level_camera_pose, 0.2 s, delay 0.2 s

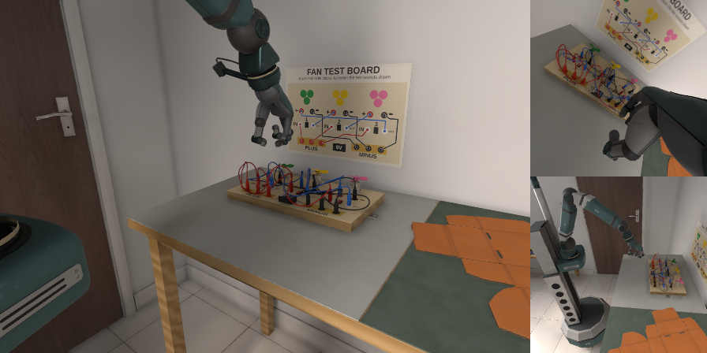R 7 156 677, -18 97 -14, 71 22 67, 17, tips 17 25 107, 17 70 107, 6 44 74. Base. Camera 364, -1 31 95, 100 3 0
R502539419482597486571522567017t500500500i500500500m500500500 B500500500

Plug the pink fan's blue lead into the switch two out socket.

R494537410479596479568529567017i501500500m500499500
